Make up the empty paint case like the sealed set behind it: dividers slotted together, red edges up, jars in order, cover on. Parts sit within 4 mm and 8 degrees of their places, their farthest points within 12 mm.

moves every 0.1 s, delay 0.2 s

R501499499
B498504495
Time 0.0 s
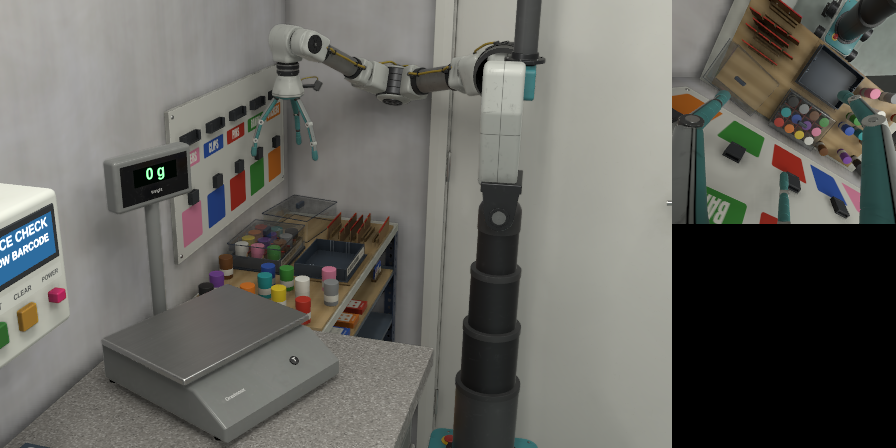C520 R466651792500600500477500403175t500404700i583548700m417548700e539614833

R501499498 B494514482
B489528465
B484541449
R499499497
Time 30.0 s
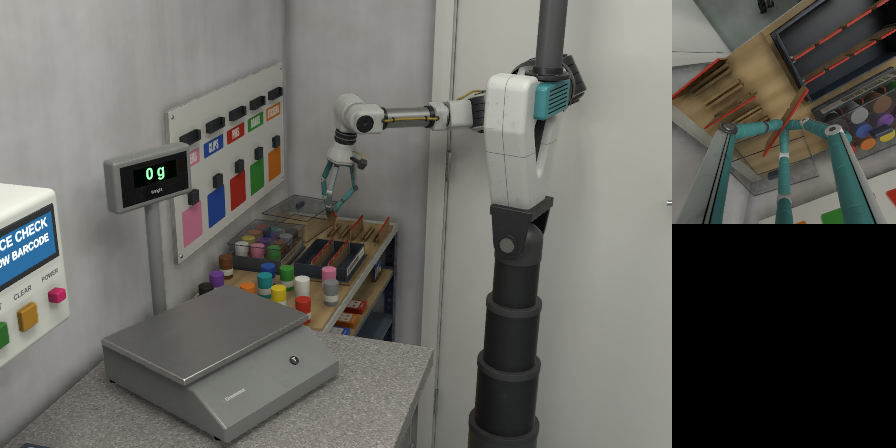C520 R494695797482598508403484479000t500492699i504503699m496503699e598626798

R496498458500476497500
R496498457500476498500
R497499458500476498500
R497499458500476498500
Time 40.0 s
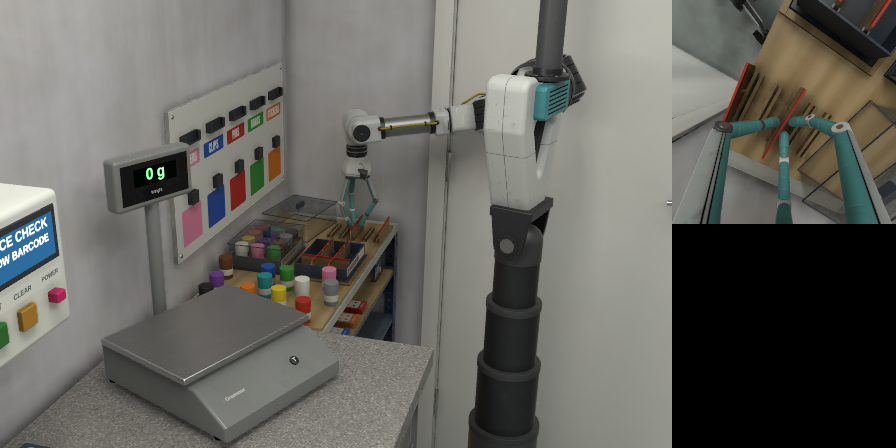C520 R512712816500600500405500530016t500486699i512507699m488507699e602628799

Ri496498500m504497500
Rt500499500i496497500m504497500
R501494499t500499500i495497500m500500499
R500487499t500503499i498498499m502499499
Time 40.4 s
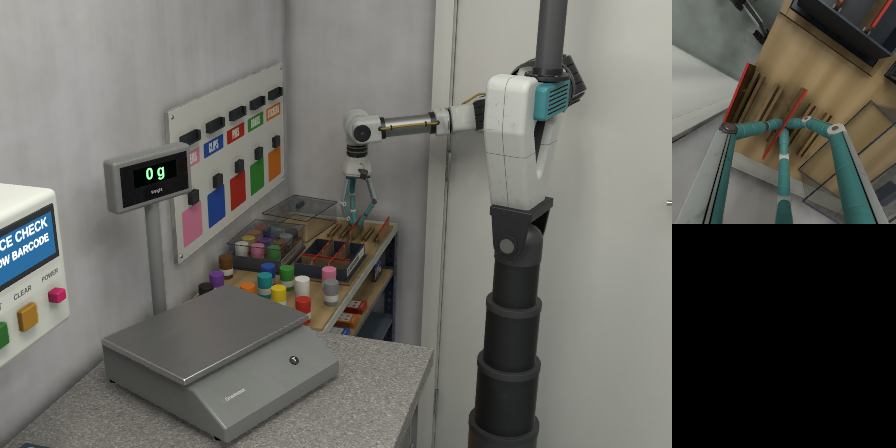C520 R512712816500600500405500530005t500491700i507505700m493505700e602628799

R500476499t500510497i492495496m509495496
R500468497t500516494i485490491m517490492
R499467492500497499500t500518493i480487489m520487490
R496472486500492499500
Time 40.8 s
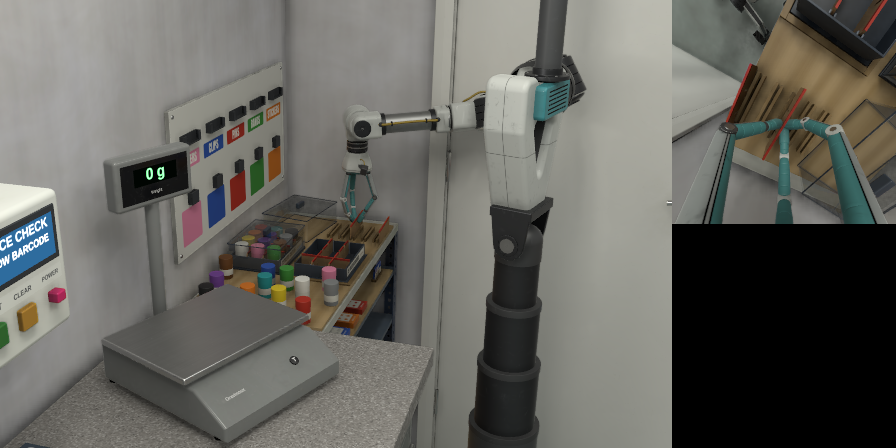C520 R512708816500600500405500530001t500492699i505504699m495504699e602627799

R494481477500486499500t500516494m519488491
R492487471500480500500i482488491
R491492467500477500500
R490494466500476500500
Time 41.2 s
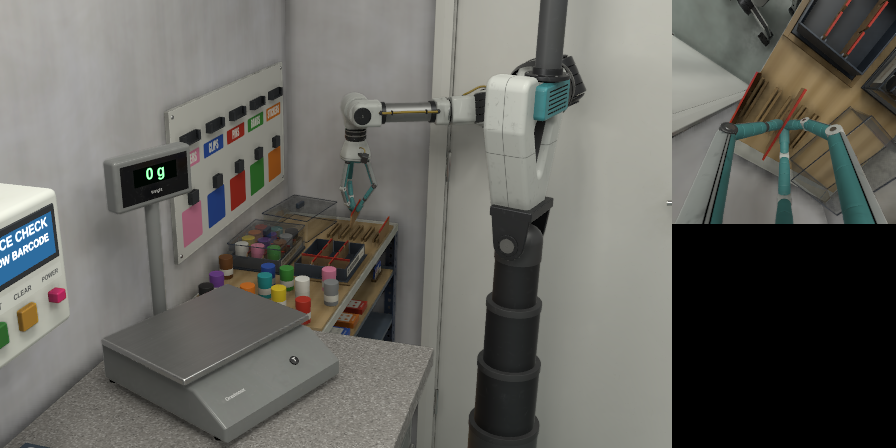C520 R510699811500600500402500520000t500493699i504503699m496503698e602624800

R490496466500476500500
R489497466499476500500e490498498
R490497466499476500500
R490497466500476500500
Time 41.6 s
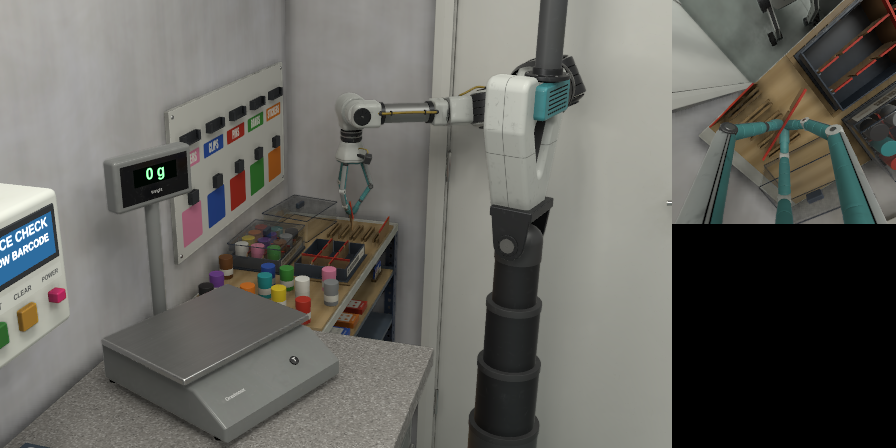C520 R507697801500600500400500492000t500493699i504503699m496503698e599624800

R490497466500476500500
R491497466500475500500
R491497467500476500500
R490497466500475500500
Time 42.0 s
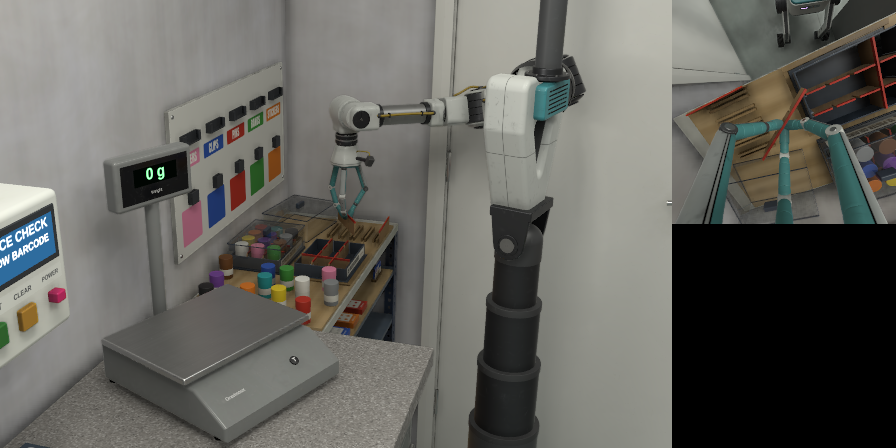C520 R504697790500600500406500465000t500493699i504503699m496503698e595623799

R490497466500476500500
R490497466500476500500
R490496466500476500500i482489491
R490497466500476500500
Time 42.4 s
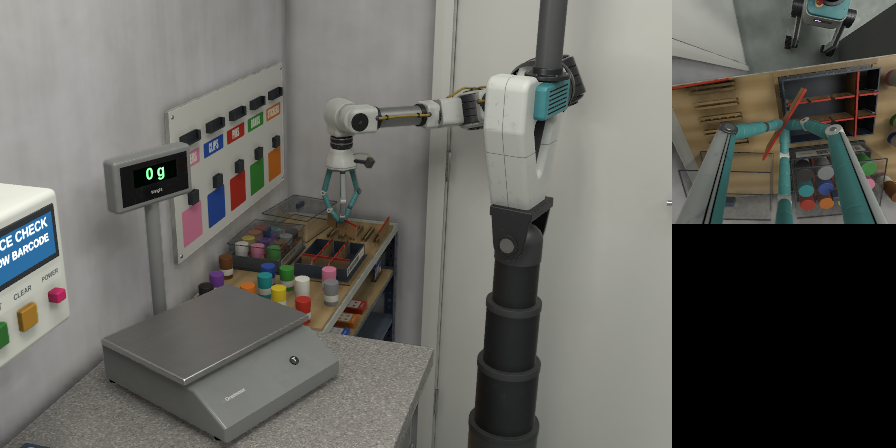C520 R500696779500600500420500440000t500493699i504503699m496503698e591624797

R490497466500476500500
R490498466500476500500t500517493
R490500466500476500500i482488491
R491503468500476500500
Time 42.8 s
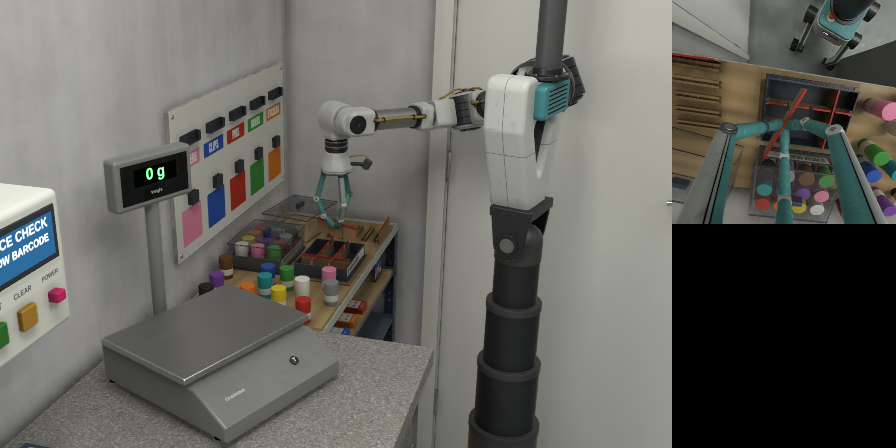C520 R497696769500600500437500422000t500493699i504503699m496503698e585624795

R493506474500479500500e488500494
R495507482500483500500e493498497
R498506490500489500500e497499499
hold
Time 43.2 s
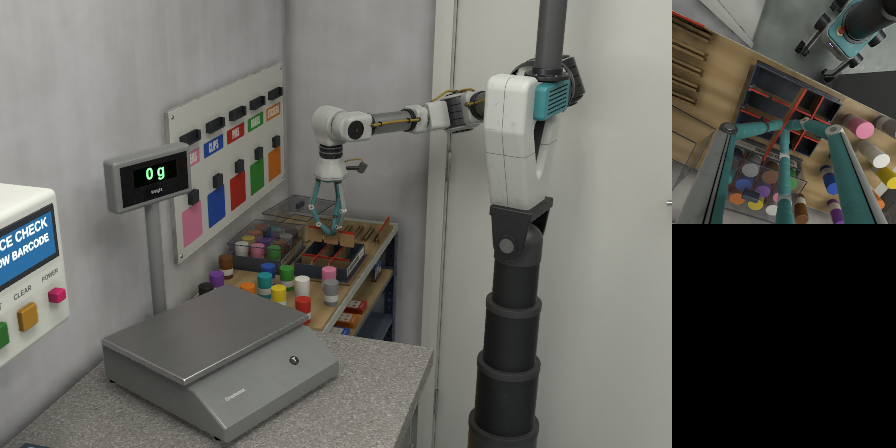C520 R494697758500600500464500407000t500493699i504503699m496504698e579625792

hold
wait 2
R501501498502501501500
R501503498503501502500t500516494i481488490
R501506498
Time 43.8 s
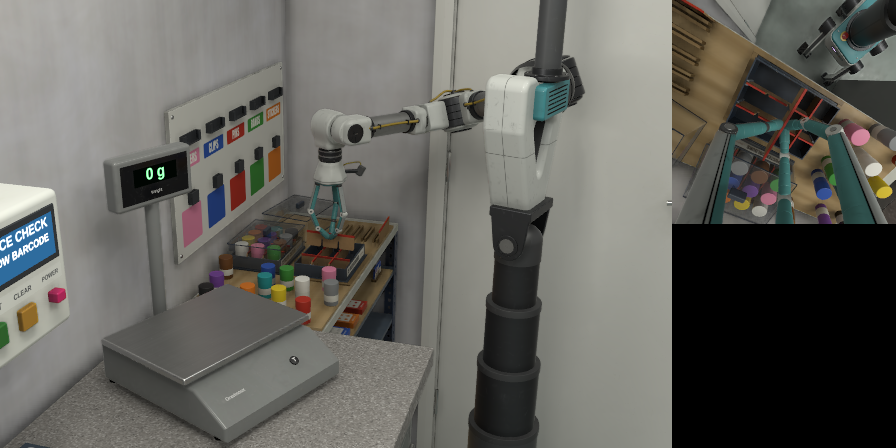C520 R493699757500600500470500404000t500493699i504503699m496504698e578625792

R501507498
R501507499
R501507498
R501505498
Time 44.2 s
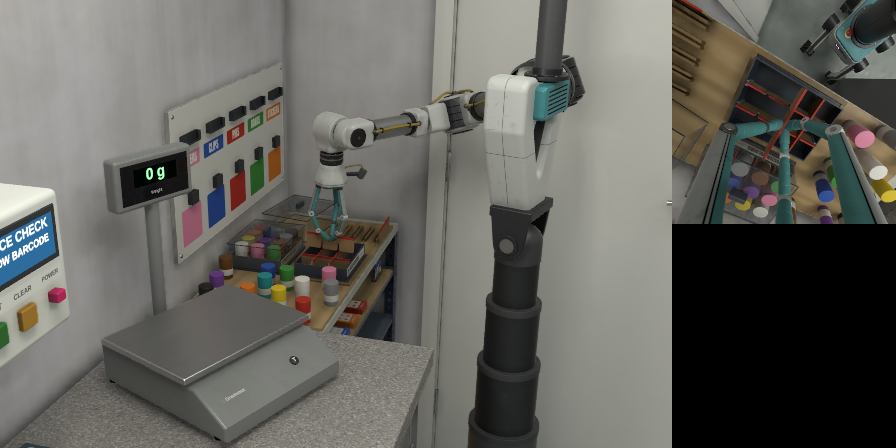C520 R493700757499600502470502405000t500493699i504503699m496504698e578626791

R502505498
R502505498
R501506499500500499500
R499506499500500497500
